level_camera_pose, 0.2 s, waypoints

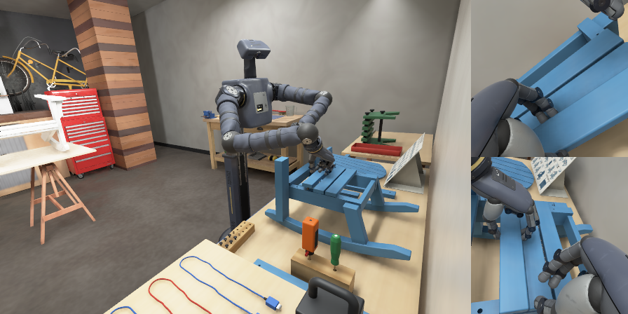R 306 358 892, -12 94 32, 94 0 34, 16, tips 15 31 125, 24 62 126, 6 63 125, -10 40 66, -22 39 59. L 378 426 1030, 3 100 -3, -76 4 64, 41, tips 16 -18 124, 24 -74 126, 6 -74 125, -10 -42 56, -22 -41 51. Base. Camera 664, -2 30 95, 100 7 0
R576589473488594532594500534016t500500500i500500500m500500500r500500500l500500500 L595607508503600497424504564041t500500500i500500500m500500500r500500500l500500500 B500500500

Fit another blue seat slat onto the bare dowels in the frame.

Rl501500500 L595608508502600496424504564026t501479495i499512498m500511497
